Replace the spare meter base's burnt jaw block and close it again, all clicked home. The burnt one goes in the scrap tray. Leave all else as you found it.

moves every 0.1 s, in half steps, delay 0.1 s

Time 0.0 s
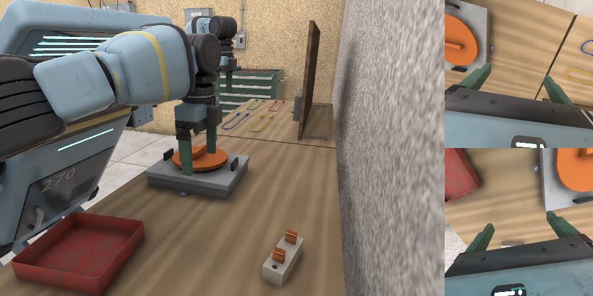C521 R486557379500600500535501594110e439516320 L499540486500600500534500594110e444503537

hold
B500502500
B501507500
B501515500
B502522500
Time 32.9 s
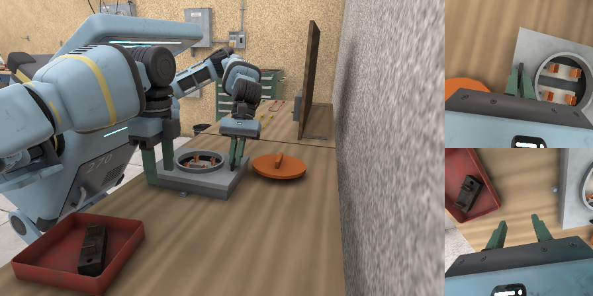C521 R466563374500600500534500594052e423526313 L506579421482586453406499534007e500514520

hold
hold
L500504500499500498537
hold
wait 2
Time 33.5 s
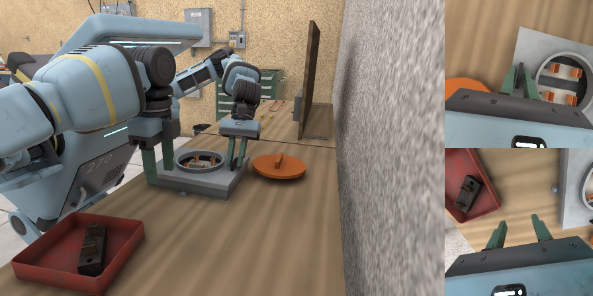C521 R466563374500600500534500594052e423526313 L506579421482586453406500534026e500514520

L500500500
hold
L500490500
L500472500
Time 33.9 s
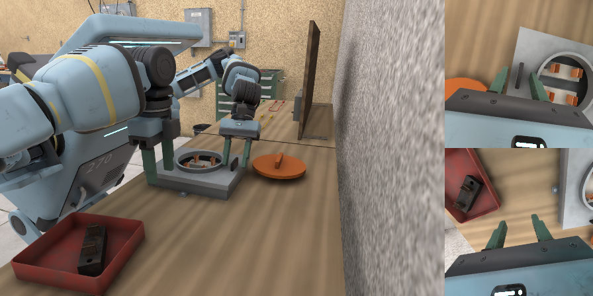C521 R466563374500600500534500594052e423526313 L506579421483586453406500534044e500514520

L513456506
L533450516
L559460528
L579480537
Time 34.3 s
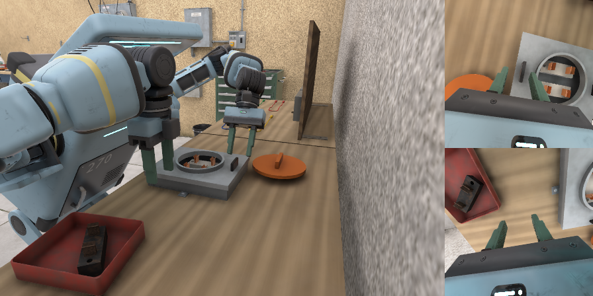C521 R466563374500600500534500594052e423526313 L513569424483586453406500534044e499512523

L590496542
L595500545e513532506
L590506542
L582516539
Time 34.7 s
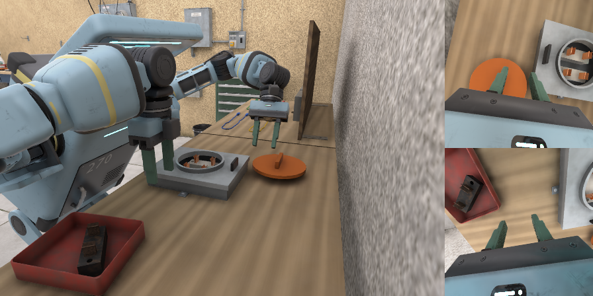C521 R466563374500600500534500594052e423526313 L533569433482586453406500535044e501518524

L559526528
L531534514
L510528505
hold
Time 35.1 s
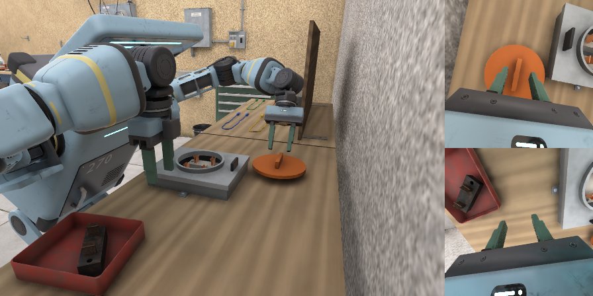C521 R466563374500600500534500594052e423526313 L541574437482586453406500535044e503522524

L500502500
hold
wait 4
L499518498
L501534497
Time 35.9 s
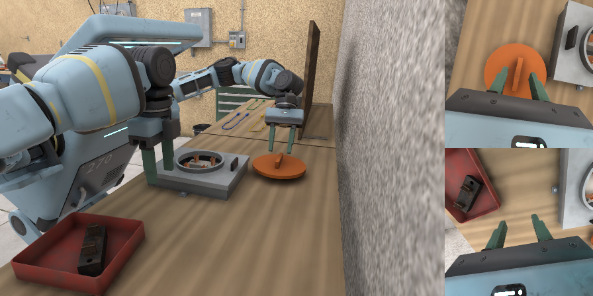C521 R466563374500600500534500594052e423526313 L541575437483586453406500534044e503523524

L502538499
L502530499
L500518500
hold
